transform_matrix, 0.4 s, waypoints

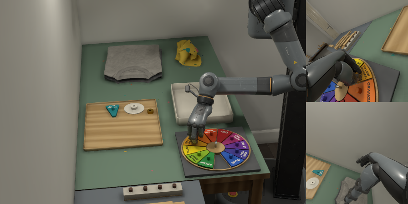R 588 91 488, 0 0 -100, 100 0 0, 96, tips 17 -13 122, 29 106 123, 6 107 125, -18 107 121. L 301 463 39, 1 7 -100, -24 -97 -7, 3, tips 16 -36 124, 24 -52 125, 6 -58 125, -13 -42 57. Base. Camera 129 2055 1189, 17 -83 -52, -98 -18 -3
right matrix: 0.000 1.000 0.000 0.588 1.000 0.000 0.000 0.091 0.000 0.000 -1.000 0.488; gripper: 0.096; thumb: 0.017 -0.013 0.122; index: 0.029 0.106 0.123; middle: 0.006 0.107 0.125; ring: -0.018 0.107 0.121
left matrix: 0.970 -0.244 0.008 0.301 -0.244 -0.967 0.070 0.463 -0.009 -0.070 -0.998 0.039; gripper: 0.003; thumb: 0.016 -0.036 0.124; index: 0.024 -0.052 0.125; middle: 0.006 -0.058 0.125; ring: -0.013 -0.042 0.057
base: 0.000 0.000 0.000

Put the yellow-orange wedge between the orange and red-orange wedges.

right matrix: 0.000 1.000 0.000 0.588 1.000 0.000 0.001 0.092 0.001 0.000 -1.000 0.488
left matrix: 0.970 -0.244 0.008 0.301 -0.244 -0.967 0.069 0.463 -0.009 -0.069 -0.998 0.039; gripper: 0.013; thumb: 0.016 -0.030 0.123; index: 0.025 -0.062 0.125; middle: 0.006 -0.064 0.125; ring: -0.013 -0.041 0.059
